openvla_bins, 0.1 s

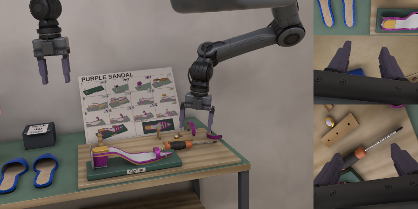R 145 81 1287, -8 96 27, 98 13 -18, 94. L -303 -76 1037, 7 96 26, 100 -7 2, 56. Base. Camera 504, -7 -96 -25

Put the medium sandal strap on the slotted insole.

132 128 132 131 94 110 254 128 128 128 128 128 128 152 128 128 128
